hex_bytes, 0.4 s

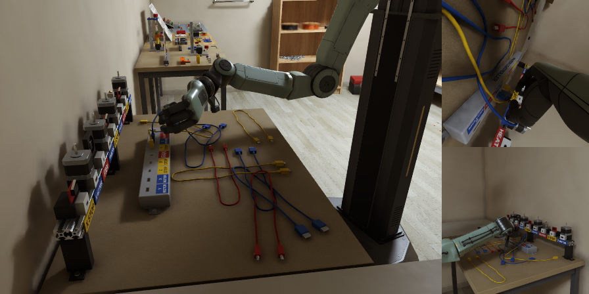R -173 354 878, -91 34 -24, 26 4 -96, 13, tips 23 33 128, 23 77 130, 8 52 89, -13 48 80. Base. Camera 434, 0 43 90, 100 1 0

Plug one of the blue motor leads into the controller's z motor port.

7727F969C800800800E4A80481C805800800800800800800800800800800800800
